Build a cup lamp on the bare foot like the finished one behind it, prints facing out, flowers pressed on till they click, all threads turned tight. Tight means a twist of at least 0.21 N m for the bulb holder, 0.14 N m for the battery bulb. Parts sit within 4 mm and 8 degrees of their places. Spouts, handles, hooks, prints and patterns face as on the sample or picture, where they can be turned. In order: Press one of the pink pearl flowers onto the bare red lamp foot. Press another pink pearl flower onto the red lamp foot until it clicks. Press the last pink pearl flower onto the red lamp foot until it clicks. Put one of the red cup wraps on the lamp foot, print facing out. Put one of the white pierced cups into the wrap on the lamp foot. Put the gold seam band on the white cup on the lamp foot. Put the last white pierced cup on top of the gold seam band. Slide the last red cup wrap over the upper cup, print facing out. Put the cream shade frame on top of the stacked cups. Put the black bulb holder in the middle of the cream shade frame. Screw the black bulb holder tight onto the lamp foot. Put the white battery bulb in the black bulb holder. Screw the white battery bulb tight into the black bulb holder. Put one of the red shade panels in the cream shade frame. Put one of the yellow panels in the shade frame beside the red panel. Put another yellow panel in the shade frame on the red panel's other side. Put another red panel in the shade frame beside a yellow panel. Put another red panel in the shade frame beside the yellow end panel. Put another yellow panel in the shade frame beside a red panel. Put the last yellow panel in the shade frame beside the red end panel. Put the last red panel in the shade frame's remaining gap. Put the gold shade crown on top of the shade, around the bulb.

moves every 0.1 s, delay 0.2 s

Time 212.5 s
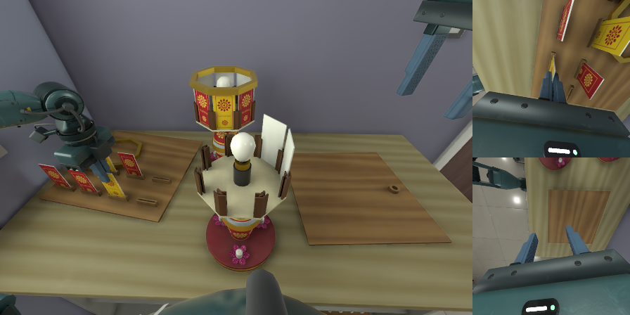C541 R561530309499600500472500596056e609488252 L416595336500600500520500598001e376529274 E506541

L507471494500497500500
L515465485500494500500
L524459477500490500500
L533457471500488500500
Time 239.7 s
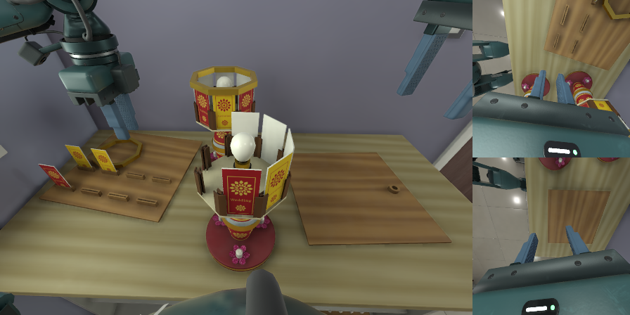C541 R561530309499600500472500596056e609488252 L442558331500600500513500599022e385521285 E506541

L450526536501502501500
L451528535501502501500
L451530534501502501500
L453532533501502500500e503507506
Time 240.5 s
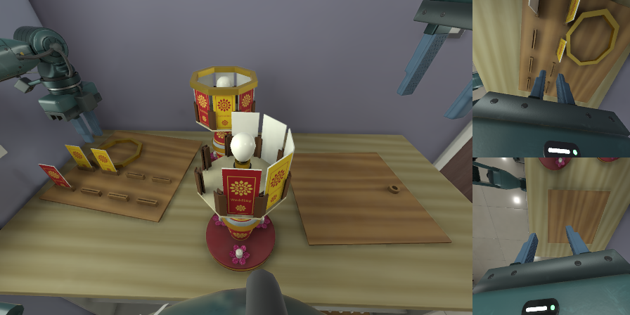C541 R561530309499600500472500596056e609488252 L402582358500600500519500598022e384531286 E506541

L497510505
L500504502
L501500501
hold
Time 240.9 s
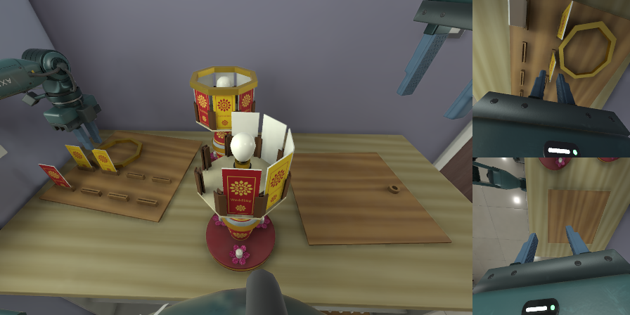C541 R561530309499600500472500596056e609488252 L398589362500600500519500598022e385533288 E506541

L500501500
L500506500500501500500
L500512500
L500517500
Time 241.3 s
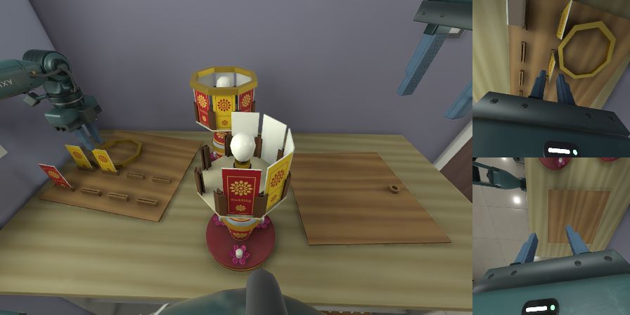C541 R561530309499600500472500596056e609488252 L398590362500600501519499598022e385533288 E506541

L500520500
L500518500
L500515500
L501508500
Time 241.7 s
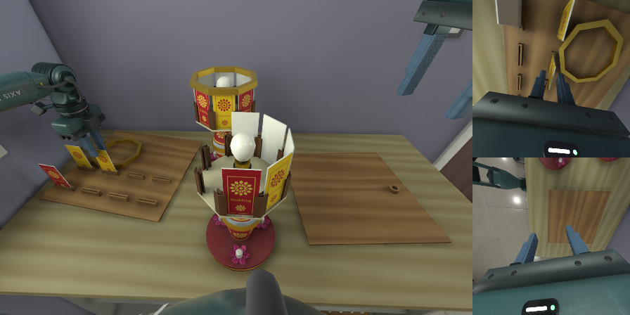C541 R561530309499600500472500596056e609488252 L398598362500600500520500598022e385536288 E506541

hold
hold
L500499500500500500478
hold
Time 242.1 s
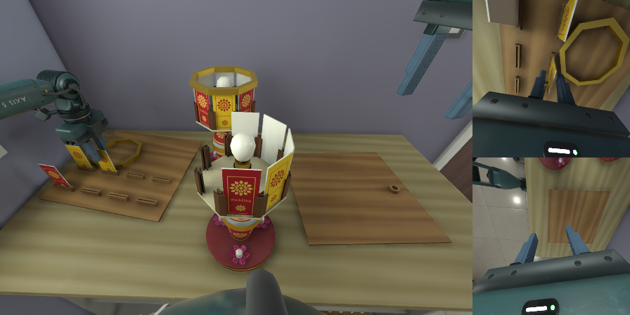C541 R561530309499600500472500596056e609488252 L398600362500600500520500598022e385537288 E506541

hold
hold
hold
hold
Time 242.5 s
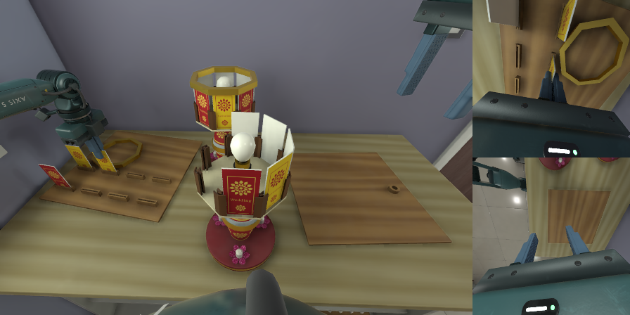C541 R561530309499600500472500596056e609488252 L398599362500600500520500598001e385537288 E506541

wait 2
L500493500
L500486500
L500480500
L500479500
L503478499500501500500
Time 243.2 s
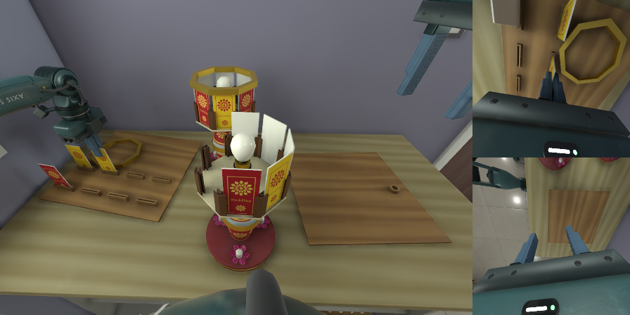C541 R561530309499600500472500596056e609488252 L398596362500600500520500598001e385535288 E506541

L509476497500505500500
L521473491500514500500
L532471487500524500500
L541469483500532500500e500485497
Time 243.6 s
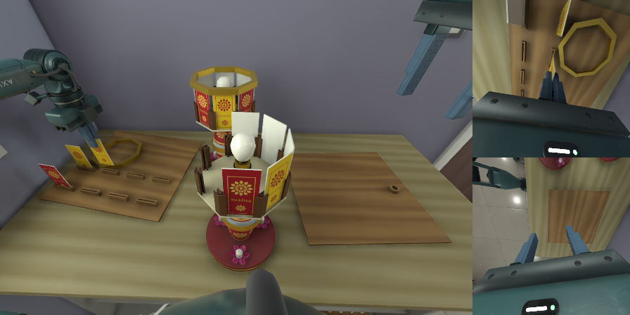C541 R561530309499600500472500596056e609488252 L401586361500600501525499597001e384532287 E506541

L545469482500534500500e503486501
L548469480499536500500e506487504
L548470480499535500500
L548470480500535500500
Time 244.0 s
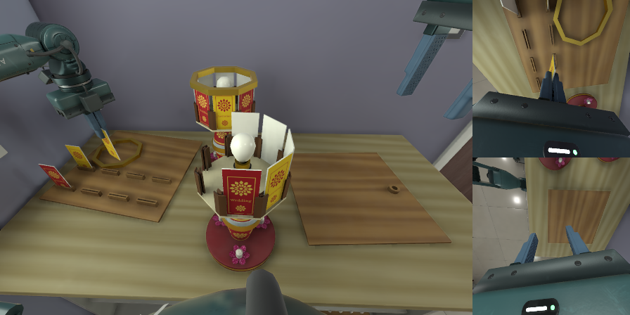C541 R561531309499600500472500596056e609488252 L418573354500600501565499576001e385527287 E506541

L548471480500535500500
L549471480499536499500
L549471480499536499500
L550473479500535500500e521483513
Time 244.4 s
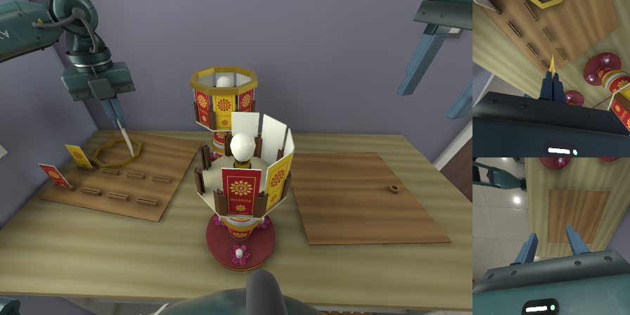C541 R561530309499600500472500596056e609488252 L438561345499600501594500534001e390522291 E506541

L550473479500535500500e524482514
L550473480500535500500e528483515
L550474480499535499500e531484515
L549476479499535499500e533484514
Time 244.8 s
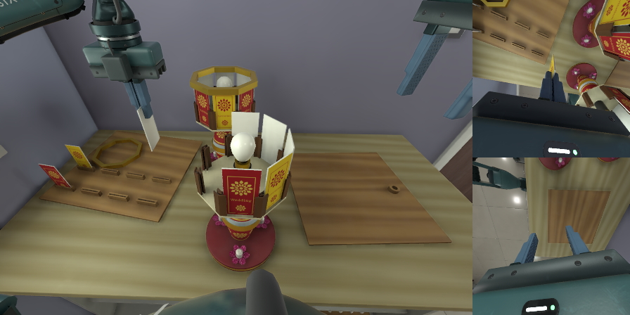C541 R561531309499600500472500596056e609488252 L459549336500600501598500482001e400515297 E506541

L549476479500535500500
L546480481500530500500
L540485484500522500500
L529492488500513499500
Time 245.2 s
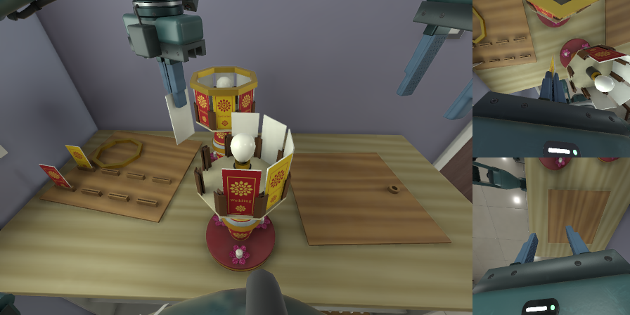C541 R561531309499600500472500596056e609488252 L479539328500600501577501437001e415508303 E506541

L520498492
L510501496
L503501499500500500500
hold
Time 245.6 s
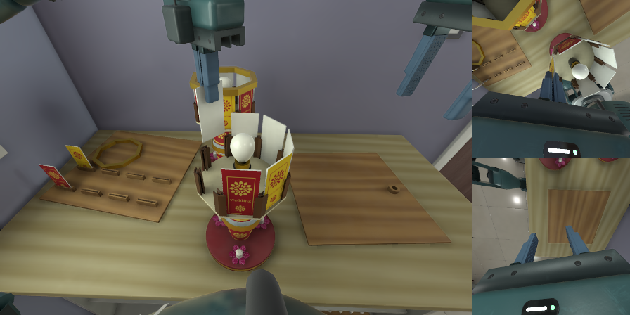C541 R561531309499600500472500596056e609488252 L490536323501600501566500425001e422507305 E506541

hold
L499501500
L499503500
L499504500
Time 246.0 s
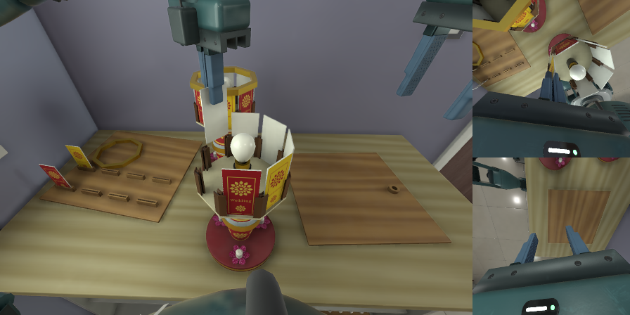C541 R561531309499600500472500596056e609488252 L491536323500600501566500425001e422507305 E506541

L499505500
L500505500
L500505500
L500503500
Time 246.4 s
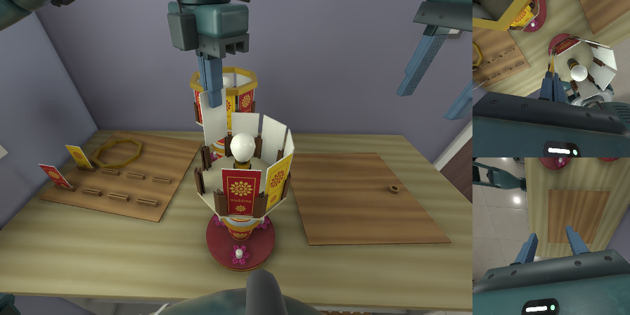C541 R561531309499600500472500596056e609488252 L490539323501600501566500425001e421508305 E506541

hold
hold
L500508500
L500517500e496505501
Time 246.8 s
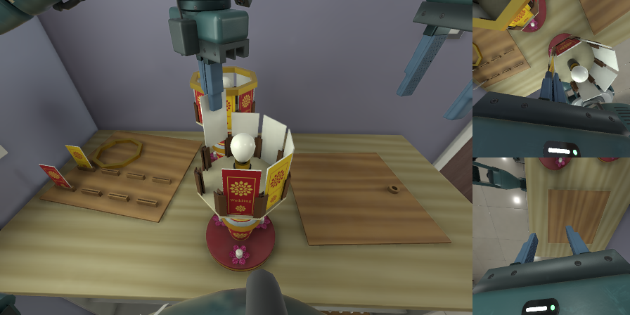C541 R561531309499600500472500596056e609488252 L490539323501600501566500425001e421508305 E506541

L500523501e495507501
L500522501
L500518500
L500513500500500500513
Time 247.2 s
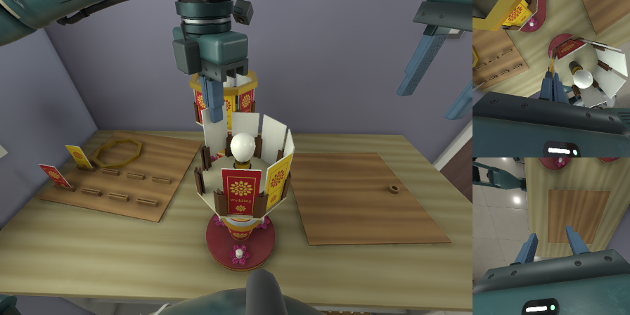C541 R561531309499600500472500596056e609488252 L490547323501600501566500425001e419511306 E506541

hold
L500502500
hold
hold
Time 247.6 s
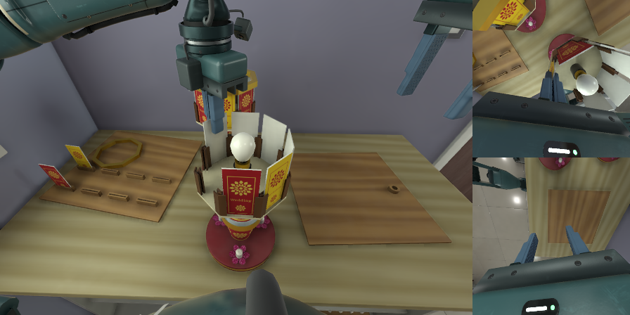C541 R561530309499600500472500596056e609488252 L490550323501600501566500425001e419512306 E506541

hold
hold
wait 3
L500491500
L500481500
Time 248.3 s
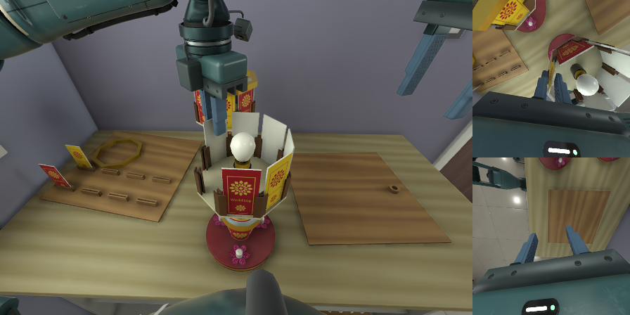C541 R561531309499600500472500596056e609488252 L490550323501600501566500425014e419513306 E506541

L498474500
L494474502500499500500
L482485507500492500500
L468498512500484500508
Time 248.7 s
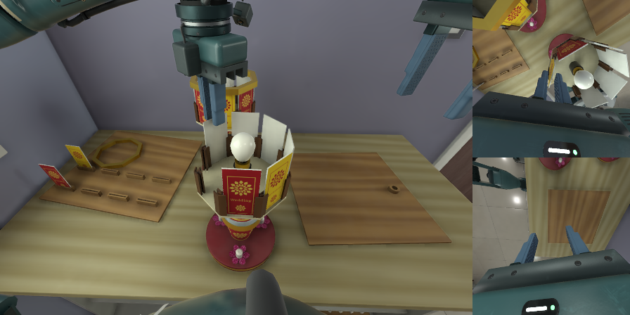C541 R561531309499600500472500596056e609488252 L490543323501600501566500425014e420509305 E506541

L454511517500476501500e466507488
L446517520500471500500e461510484
L442520522500467500500
L443521522500467500500
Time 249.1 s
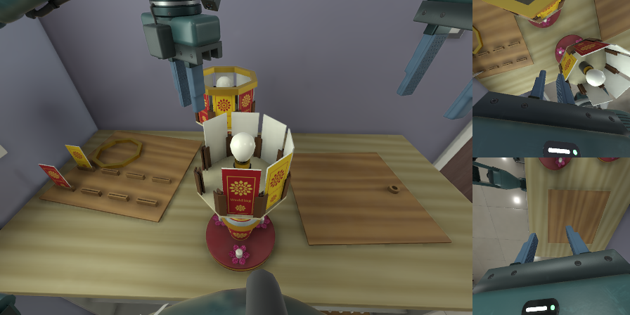C541 R561531309499600500472500596056e609488252 L475543329500600501583501445022e407512300 E506541

L443522522500467500500
L442523522500467501500
L443523521500467501500e475513482
L443523522500466500500e478511482
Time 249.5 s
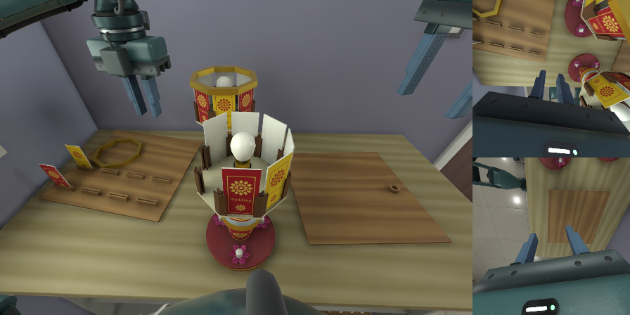C541 R561530309499600500472500596056e609488252 L451551338501600501599500489022e393519292 E506541

L443523522500467500500
L443525522500467501500
L444526521500467501500
L445525521501467500500
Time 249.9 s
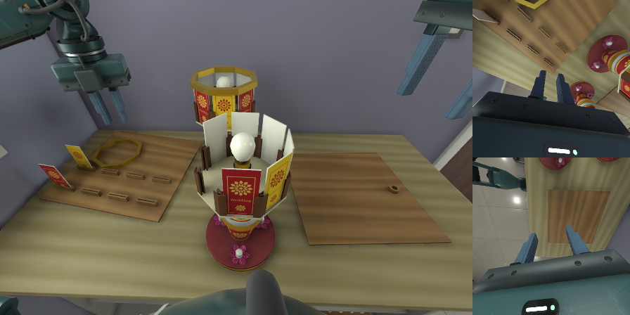C541 R561531309499600500472500596056e609488252 L427561347500600500593500537022e385524286 E506541

L445526521501467500500
L444527521500467501500
L445528521500468501500
L448527521501469501500
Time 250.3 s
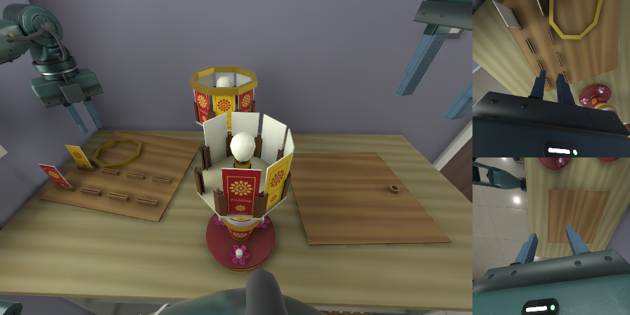C541 R561530309499600500472500596056e609488252 L404572356500600501564500576022e383529285 E506541

L451527519501472500500
L459525516500477500500
L471521512500486501500
L484515509501495501500
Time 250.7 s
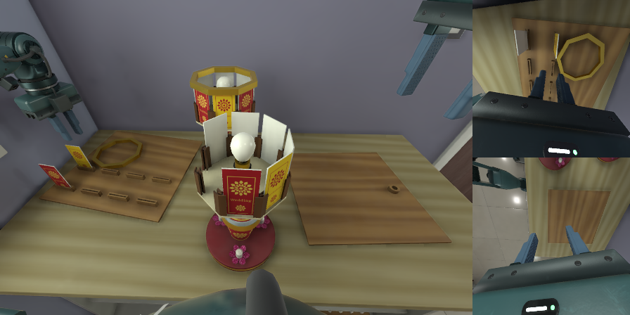C541 R561530309499600500472500596056e609488252 L382584364500600500527500596022e386533290 E506541

L494508505
hold
L500500500500500500500
hold
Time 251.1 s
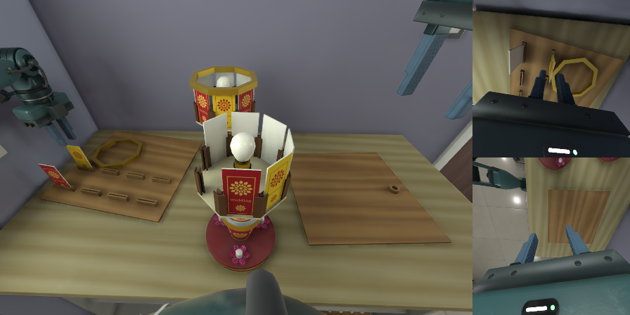C541 R561530309499600500472500596056e609488252 L376589367500600500518500598022e389535292 E506541

hold
L501506500500501500500
L501513500500502500500
L500518500500502500500
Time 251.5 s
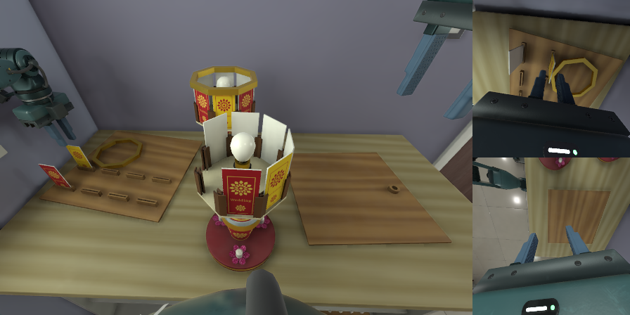C541 R561531309499600500472500596056e609488252 L376589367500600500518500598022e389536292 E506541

L500519500
L500518500
L500515500e501503500
L500508500e501499499
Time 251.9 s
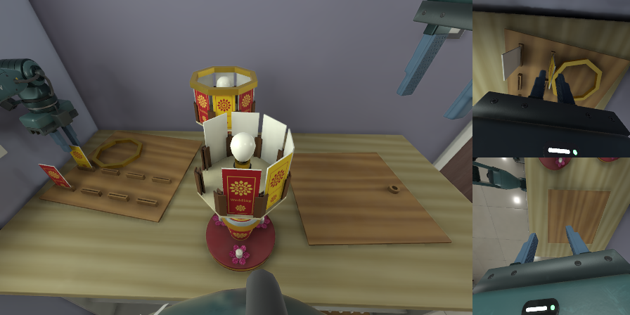C541 R561531309499600500472500596056e609488252 L376597366500600500520500598022e389539292 E506541

hold
L501500500
L500500500500500500478
L500500500
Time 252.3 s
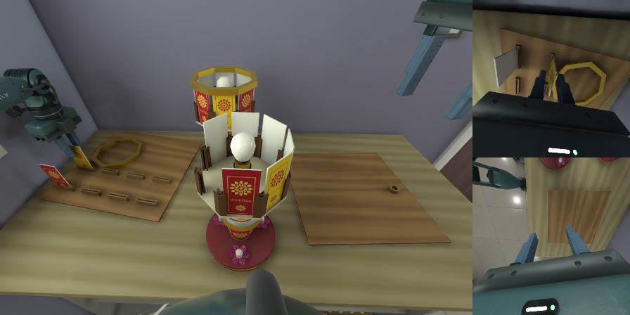C541 R561530309499600500472500596056e609488252 L376600366500600500520500598022e389538292 E506541

hold
hold
hold
hold
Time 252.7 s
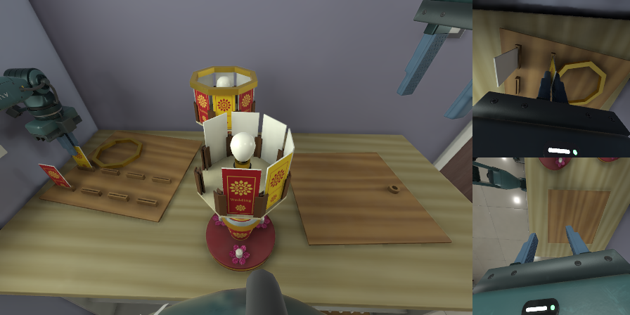C541 R561530309499600500472500596056e609488252 L376600366500600500520500598001e389538292 E506541

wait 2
L500492500
L500484500
L500479500
L501478499
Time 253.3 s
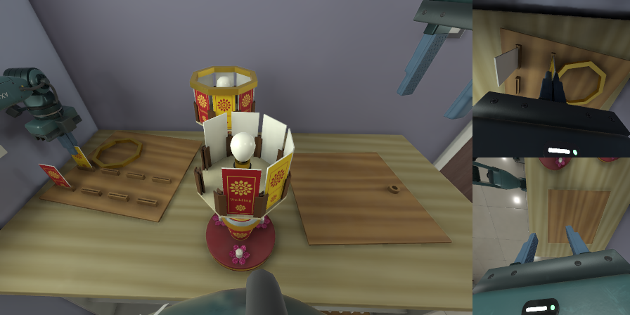C541 R561530309499600500472500596056e609488252 L376598366500600500520500598001e389537292 E506541

L507476496500501500500
L515475491500502500500
L528473484500504500500
L539472476500507500500
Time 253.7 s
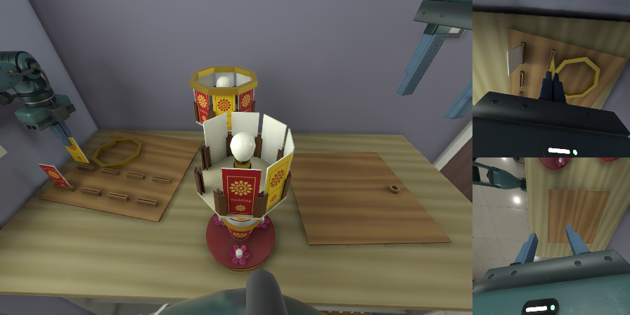C541 R561530309499600500472500596056e609488252 L379587365499600501522500598001e386533289 E506541

L548471471500509500500
L550472470499509499500
L552472469499509499500
L552473469499509499500
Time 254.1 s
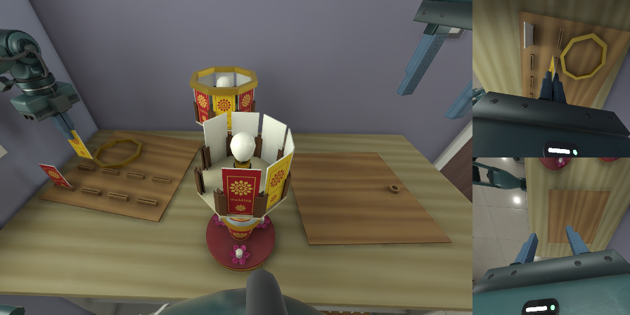C541 R561530309499600500472500596056e609488252 L394576355499600501531499595001e380530281 E506541

L553473468500509500500e499490496
L553474468499509500500e502489500
L554475468499509499500e505486503
L553476468499509499500e509486508
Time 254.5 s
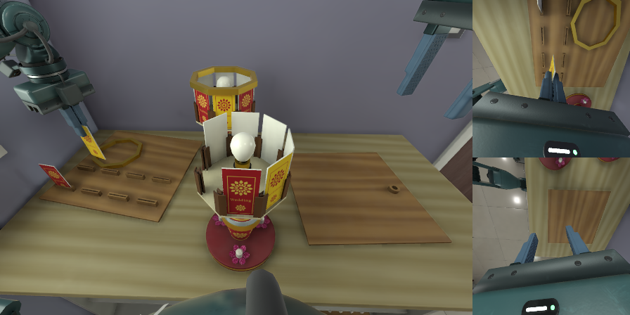C541 R561531309499600500472500596056e609488252 L416565342499600502543499590001e379526279 E506541

L554475468499509499500
L554475468499509499500
L555476468499509499500
L554477468499509500500
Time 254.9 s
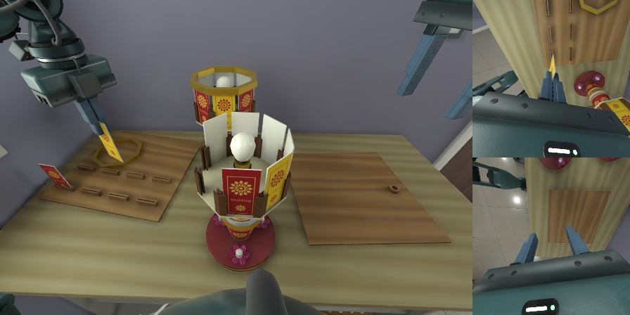C541 R561531309499600500472500596056e609488252 L437555329499600501554499584001e384520283 E506541

L555477468499509500500e528474518
L555477467499509499500e532471516
L554478468500509499500
L554480468500509499500
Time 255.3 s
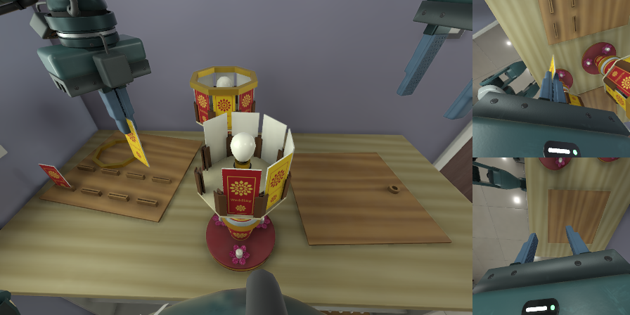C541 R561531309499600500472500596056e609488252 L460545315499600501564500577001e395510290 E506541

L551483470499508500500
L545487473499506500500e537478509
L533493480500504499500e528484505
L522498487500502499500e518491503
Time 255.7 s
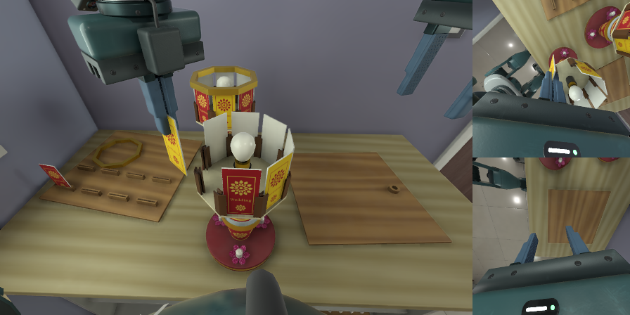C541 R561530309499600500472500596056e609488252 L481537303498600501573500568001e411500296 E506541

L510501494e508497502
hold
hold
hold
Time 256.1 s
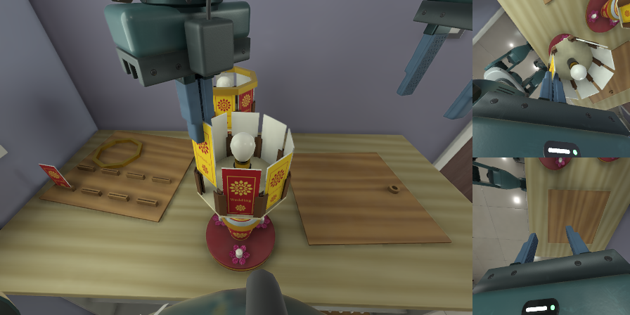C541 R561531309499600500472500596056e609488252 L489536298499600501575500566001e416497296 E506541

L500501501
L500503501
L500505500
L500505500
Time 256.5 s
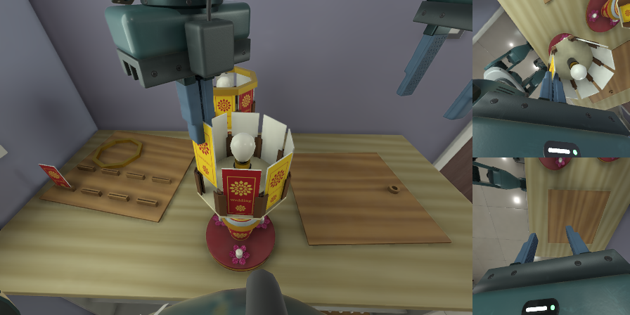C541 R561531309499600500472500596056e609488252 L489537298499600501575500566001e416498297 E506541

L500505500
L500505500
hold
hold
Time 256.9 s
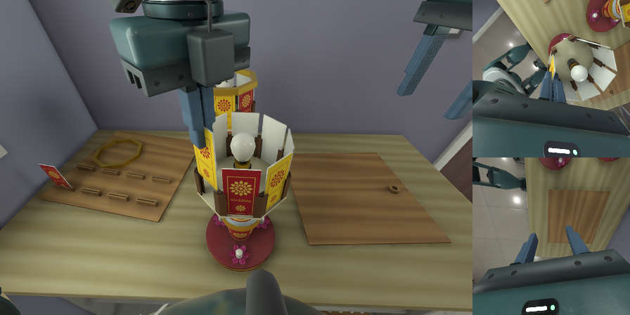C541 R561531309499600500472500596056e609488252 L489539298499600501575500566001e415499297 E506541

hold
L500508500
L500517500
L500522501
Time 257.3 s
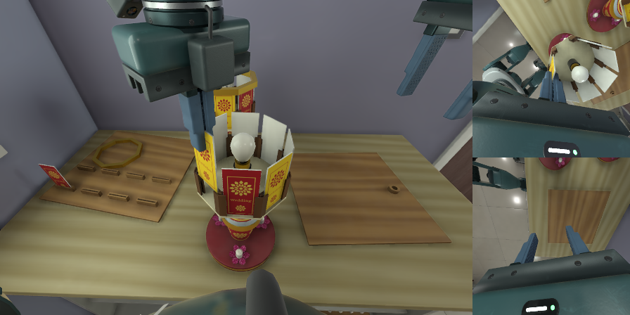C541 R561531309499600500472500596056e609488252 L489540298499600501575500566001e415499297 E506541

L500522500
L500518500
L500513500500500500513
L500506500
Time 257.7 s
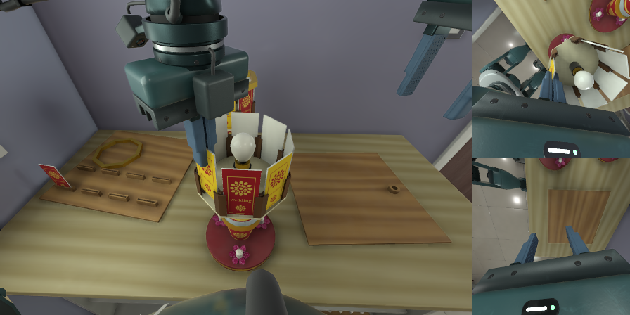C541 R561531309499600500472500596056e609488252 L489549298499600501575500566001e415503300 E506541

hold
L500500500
hold
hold
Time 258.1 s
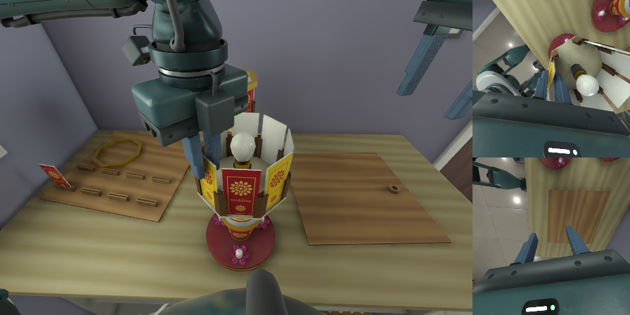C541 R561531309499600500472500596056e609488252 L489551298499600501575500566014e414504300 E506541

L500491500e500494496
L500481500e501490494
L498474501e500489493
L493474502
L481485508500498500500
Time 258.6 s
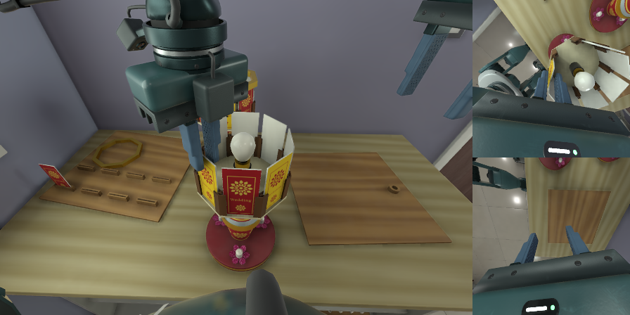C541 R561530309499600500472500596056e609488252 L488544298499600501575500566014e414500298 E506541

L467499514500496500508
L452511520500493500500
L444517522500491500500e453525481
L441520523500491500500e454527477
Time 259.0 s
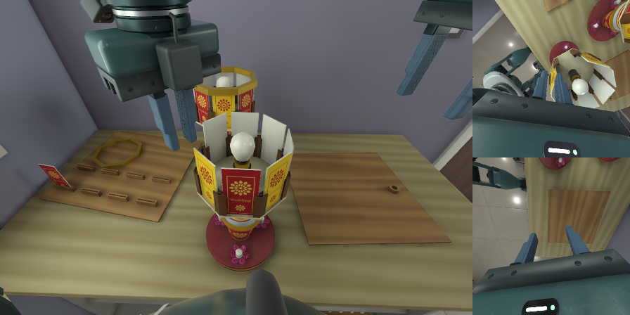C541 R561531309499600500472500596056e609488252 L476542303500600501571500570022e404505294 E506541

L442521523500491500500e458529475
L441522524500491501500e463529474
L442522524500491501500e468527473
L442523523500490501500e473525473
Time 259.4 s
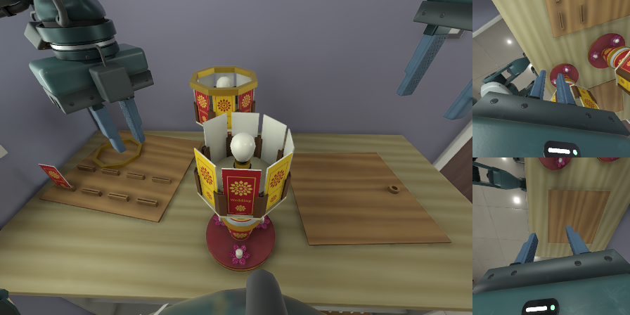C541 R561531309499600500472500596056e610488252 L452551313500600501561499579022e385517283 E506541

L442524524500490501500e477524474
L443524524500491500500e482520476
L442524524501491500500
L442524524501491501500
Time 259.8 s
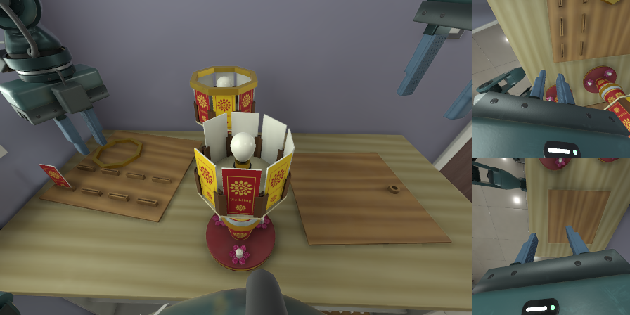C541 R561531309499600500472500596056e609488252 L428561323500600500550500587022e376527273 E506541

L443525523501491501500
L444526524500490501500
L444526524500490500500
L444527524501491500500
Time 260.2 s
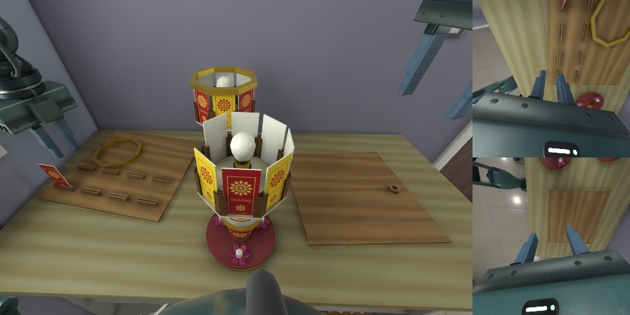C541 R561530309499600500472500596056e609488252 L403571332500600500537500593022e372533266 E506541

L446527524501491501500
L450527522501492501500
L457526520501494501500
L469521515501496501500e504500509
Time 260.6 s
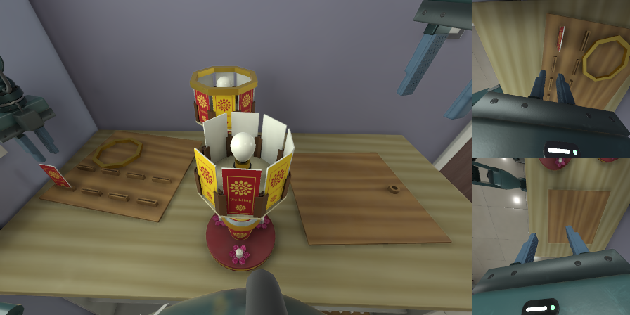C541 R561530309499600500472500596056e609488252 L381582341500600500525500597022e372535267 E506541

L482515510e504497507
L493507506501500500500e502498504
hold
L501500501
